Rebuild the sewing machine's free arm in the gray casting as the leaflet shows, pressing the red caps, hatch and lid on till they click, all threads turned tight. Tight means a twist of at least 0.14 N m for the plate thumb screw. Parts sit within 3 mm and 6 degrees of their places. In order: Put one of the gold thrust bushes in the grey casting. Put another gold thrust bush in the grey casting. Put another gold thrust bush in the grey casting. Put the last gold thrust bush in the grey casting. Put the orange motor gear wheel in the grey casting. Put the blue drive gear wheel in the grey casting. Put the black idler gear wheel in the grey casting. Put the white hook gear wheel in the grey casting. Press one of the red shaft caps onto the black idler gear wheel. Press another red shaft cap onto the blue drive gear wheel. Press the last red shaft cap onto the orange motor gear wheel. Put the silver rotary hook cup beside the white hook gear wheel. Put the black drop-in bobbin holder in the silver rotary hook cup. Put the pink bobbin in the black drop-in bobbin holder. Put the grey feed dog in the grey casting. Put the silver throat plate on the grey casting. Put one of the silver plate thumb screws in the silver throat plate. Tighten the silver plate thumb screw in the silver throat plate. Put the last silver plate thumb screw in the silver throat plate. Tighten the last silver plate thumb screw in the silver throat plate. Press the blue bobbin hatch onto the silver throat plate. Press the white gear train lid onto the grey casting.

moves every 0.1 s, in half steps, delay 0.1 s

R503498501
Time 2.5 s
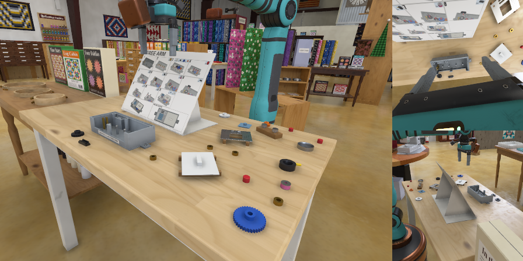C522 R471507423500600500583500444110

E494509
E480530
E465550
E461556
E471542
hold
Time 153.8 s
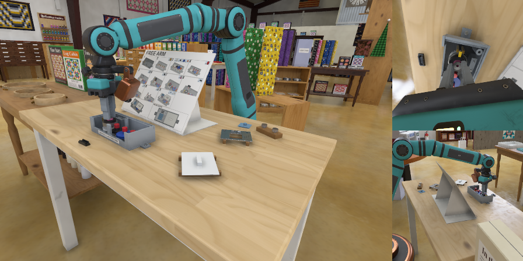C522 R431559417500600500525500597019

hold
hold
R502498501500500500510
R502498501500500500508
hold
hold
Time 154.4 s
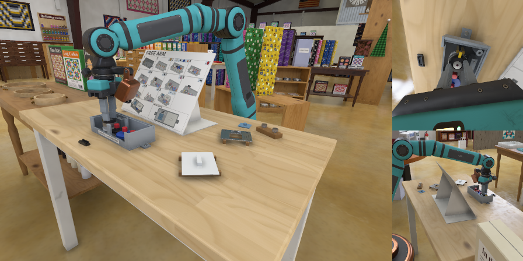C522 R431559417501600500525500597027

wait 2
R501482496500512500500
R499468490500528500500
R490460472500558500500
R484464455500586500500
R477474440500610500500
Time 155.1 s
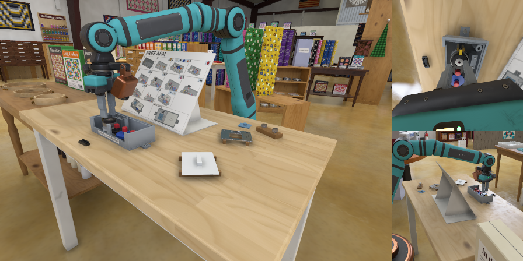C522 R430555415501600500540500592027

R474484437500624500517
R476490436501628502500
R476496436501630501500
R476502437500632500500
R475510437499632502500
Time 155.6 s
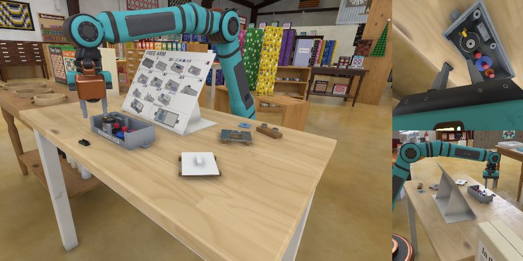C522 R425553403501600501593499536044

R477524441499630502500
R481538450500624502500
R488546463500604500500
R493546477500580500500
R498530488498550501500
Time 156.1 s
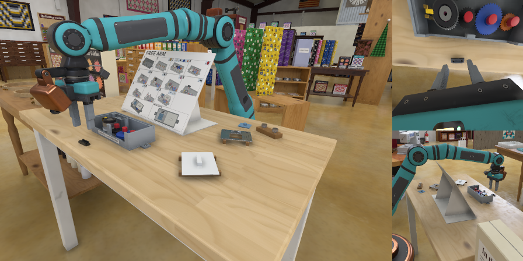C522 R421560393501600500589500454044

hold
R502506499498512501500
R503500501
hold
hold
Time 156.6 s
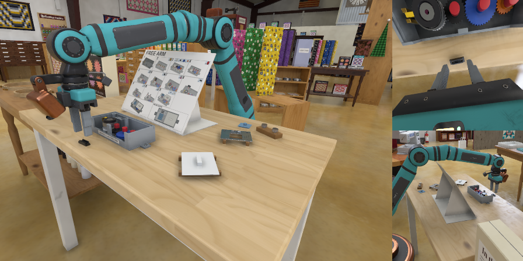C522 R420562393500600499583499444044

R499508498
R498518497
R498530497
R499534498
R502528499
R503520501
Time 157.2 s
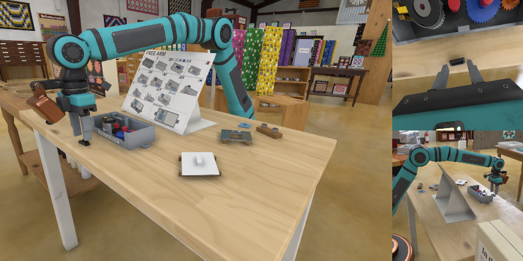C522 R420567392501600500583499444044

R503510501
R503504501
hold
hold
R501498502500502500460
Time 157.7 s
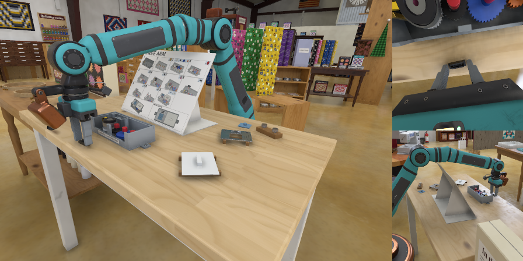C522 R420569392500600499583499444044

R501496502500502500460
R501496502500500500460
hold
hold
hold
R503476501
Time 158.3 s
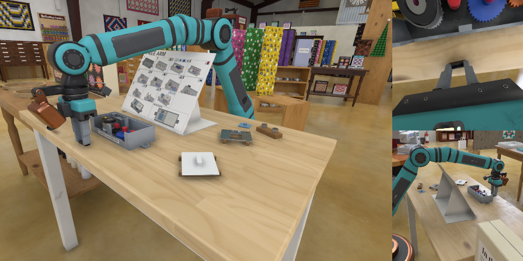C522 R420569392501600499583499444029

R504450502
R512412518501504502500
R523388540501506502500
R543400580500508500500
R559430615500510500500
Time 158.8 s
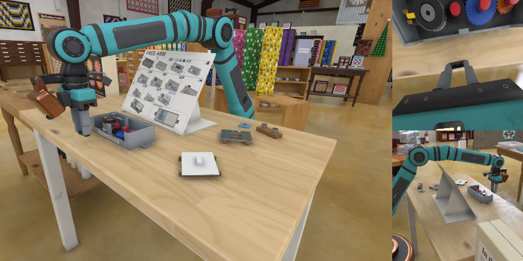C522 R421560394500600500582500443029

R573464640500510500500
R576488648500510500500
R567506625502508499500
R551518595502506499500
R530518558
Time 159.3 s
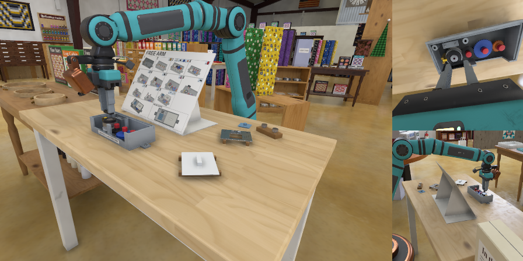C522 R432552417500600499578499438029

hold
hold
hold
hold
hold
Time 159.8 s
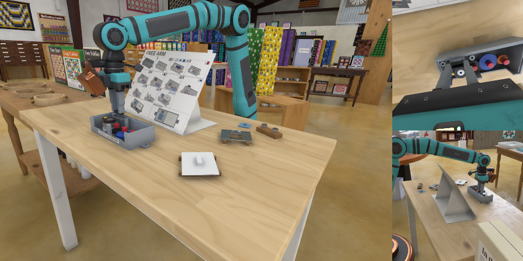C522 R436555424501600500577499437029

R504506502
R504516502
R504524502
R503526500
hold
hold
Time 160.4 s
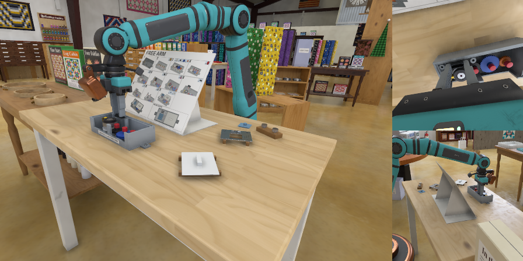C522 R436558424501600500577499437029

hold
R501500502
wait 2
R501500502500500500510
R501500502500500500507
hold
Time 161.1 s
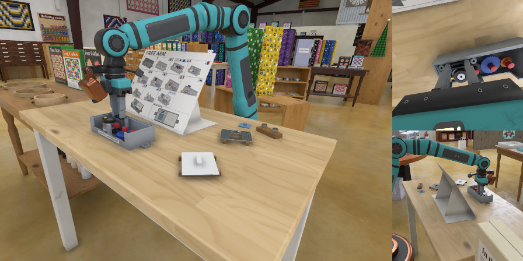C522 R436559425500600500577500437036

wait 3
R510482500
R522464495
R560450482
R601446469
R638456457
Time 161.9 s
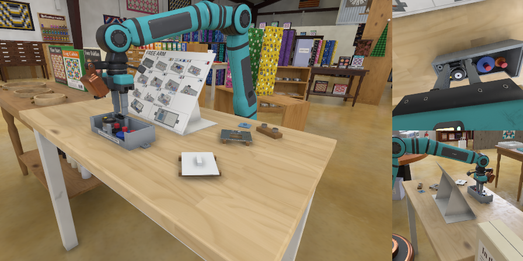C522 R440555423501600500577499437036

R660466452500500500508
R670476449
R676482449500498500500
R677486451500490500500
R678490455500480500500
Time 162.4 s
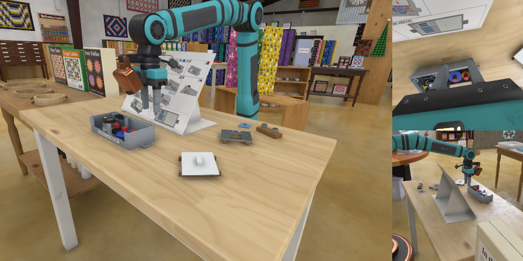C522 R472549413500600500578500438044

R679494461499470498500
R681498468499464498500
R682504477499460498500
R681512487499458498500
R680524497499458498500
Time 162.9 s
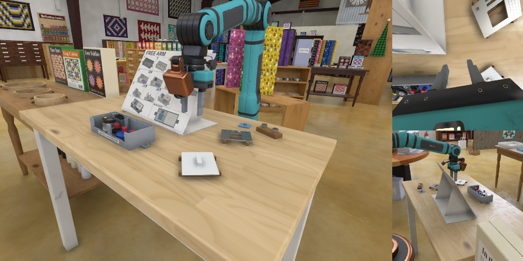C522 R506549407499600500590501456044

R677536506499458498500
R671548514499460498500
R662554518499464498500
R636548519499472498500
R605540515500480498500
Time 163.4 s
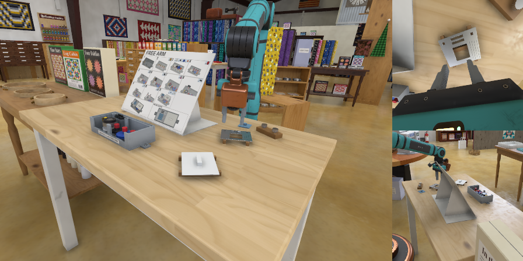C522 R534557408499600500597501477044

R566524510
hold
hold
R505500503
hold
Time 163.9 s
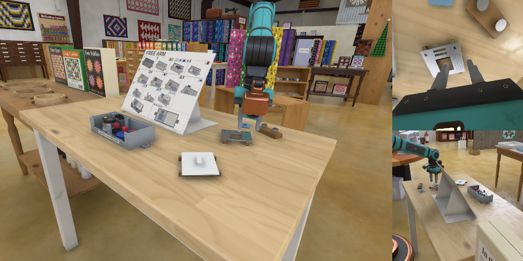C522 R545561410500600500599500484044

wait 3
R498498502
hold
hold
R497508507
R497520507
R497530507
R499534504
